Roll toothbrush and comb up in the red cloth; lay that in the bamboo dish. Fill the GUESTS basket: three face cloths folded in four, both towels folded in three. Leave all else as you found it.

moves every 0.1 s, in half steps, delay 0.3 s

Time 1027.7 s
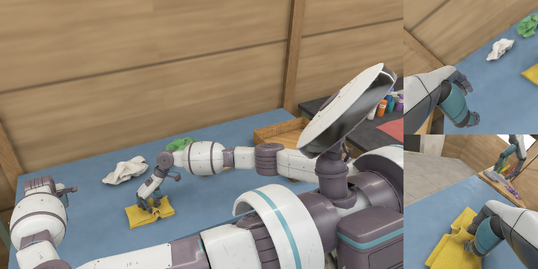C533 R425771511499600499413498451012t521533654i530564655m506566655e553697499 L349736474500600500539500408060t521482653i530402655m506402655e408670348

Rt503531491i499482492m501493495
Rt504540486i498476489m501489494
R498500501
R500492500t504538486i498479490
R501484502500500500500t504538486m501490495
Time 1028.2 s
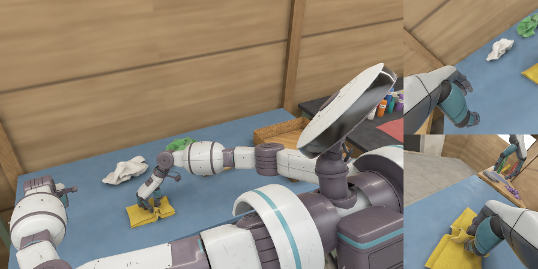C533 R425771511499600499413499451006t521535654i531559654m506563654e553697499 L349736474500600500539500408060t521482653i530402655m506402655e408670348

R503466503502500499500i498478489
R503448503m501489495
R505440502500502500500t505537486
R504436500499504498500e515464524
R506436499499508498500t504537486e518460527
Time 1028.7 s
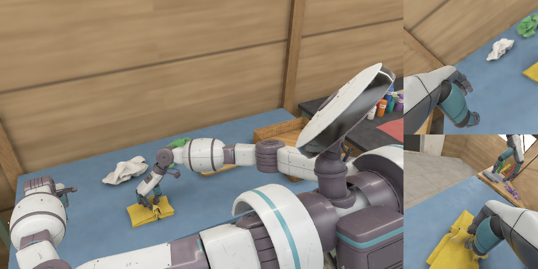C533 R425765511500600500413500452004t521538653i530562655m505562654e554695501 L348736474500600500539500408060t521482653i530402655m506402655e408670348

R506436499500510500500e524462529
R513440501498514501500e533466531
R523442503498520501500
R535448504500524500500
R544460505500526500500
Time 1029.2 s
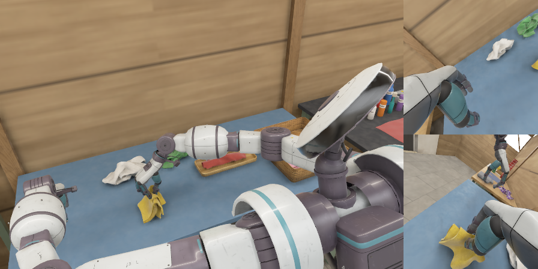C533 R427748511500600501409500458004t521538653i530562655m504562654e559685508 L348736474500600500539500408060t521482653i530402655m506402655e408670348

R549470507498528501500
R552474510497528499500t505537486
R555480511499528498500e564468531
R554482509500528500500e562468527
R556486508500528500500e561474524
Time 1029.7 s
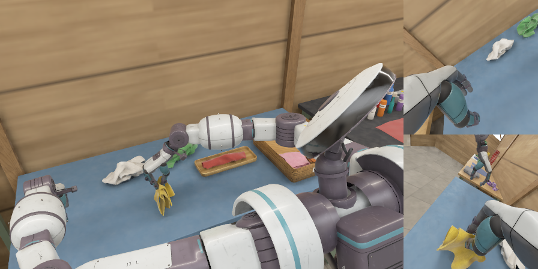C533 R438736513499600500402499481003t520538653i530562655m504562654e574676519 L348736474500600500539500408060t521482653i530402655m506402655e408670348

R559490509497528499500m503489494e559480520
R559494509497528499500
R557494510499528498500m502488494
R559496511499528498500
R559494511499528498500
